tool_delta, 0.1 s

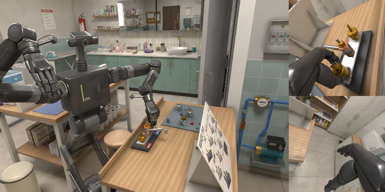R -367 238 699, 0 100 0, 72 0 -69, 96, tips 15 -12 123, 21 106 124, 4 106 125, -13 107 122, -28 104 102. L 20 627 1098, 4 100 -3, -37 4 93, 33, tips 16 -21 124, 24 -70 125, 6 -69 126, -10 -43 56, -22 -42 51. Base. Camera 703, -1 37 93, 100 4 0

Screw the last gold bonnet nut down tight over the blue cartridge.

R500500500500500500500 L501501501501502539485t500482496i498509498m500509497r500500500l500500501 B500500500
